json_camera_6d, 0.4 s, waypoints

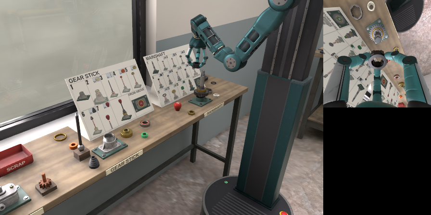R 193 -245 1559, -2 89 46, -23 45 -87, 39, tips 0 -27 152, 25 15 152, -24 14 152. Base. Camera 739, 2 -89 -46
{"arm": {"position": [0.193, -0.245, 1.559], "rotation": [0.974, 0.123, -0.192, -0.227, 0.447, -0.865], "gripper": 0.039, "thumb": [0.000, -0.027, 0.152], "index": [0.025, 0.015, 0.152], "middle": [-0.024, 0.014, 0.152]}, "base": [0.000, 0.000, 0.000]}

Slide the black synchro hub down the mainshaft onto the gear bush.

{"arm": {"position": [0.188, -0.235, 1.555], "rotation": [0.975, 0.119, -0.185, -0.219, 0.447, -0.867], "gripper": 0.025, "thumb": [0.000, -0.009, 0.145], "index": [0.004, 0.002, 0.142], "middle": [-0.002, 0.004, 0.142]}, "base": [0.000, 0.000, 0.000]}
